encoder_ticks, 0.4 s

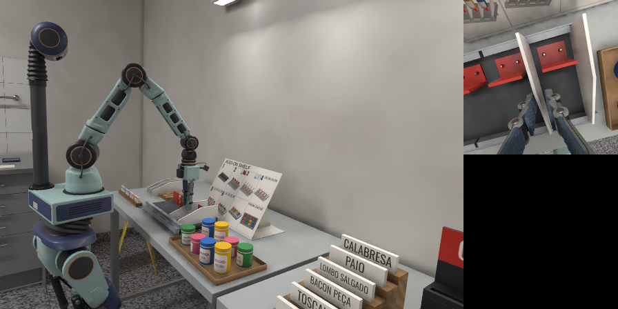R joints 32 25 6 119 -5 36 -10, 401 -190 950, -1 -1 -100, -21 -98 1, 18. Torso joints 406. Base. Camera -477 -1231 1382, 74 66 -14, 67 -74 5
2410,2335,2116,3399,1988,2461,1931,18,406,0,0,2048

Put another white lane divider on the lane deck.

2367,2261,2132,3372,2001,2564,1978,18,406,0,0,2048
